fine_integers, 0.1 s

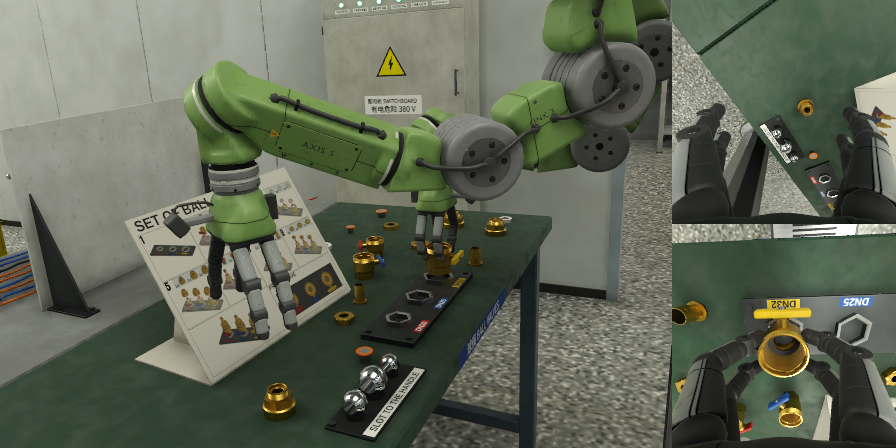R 381 -172 80, 0 0 -100, 2 100 0, 38, tips 19 -28 146, 18 27 146, -18 26 146, -18 -27 146. L 414 433 214, 0 0 -100, 86 -51 0, 126, tips 18 74 147, 18 -74 147, -18 -74 147, -18 74 147. Base. Camera -46 1013 532, 47 -83 -29, -88 -47 -8
38110,-17166,7961,-279,-31376,59,3817,1881,-2753,14611,1842,2665,14608,-1842,2645,14603,-1842,-2748,14620,41402,43271,21379,27265,15584,-1,12610,1842,7400,14657,1842,-7407,14654,-1842,-7407,14654,-1842,7408,14653,0,0,0

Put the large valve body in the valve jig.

38121,-17038,7705,-143,-31367,69,2345,1845,-1495,14269,1842,768,14007,-1842,753,14006,-1842,-805,14025,41381,43268,21389,27267,15586,-6,12610,1842,7401,14657,1842,-7408,14653,-1842,-7408,14653,-1842,7409,14653,15,2,-1
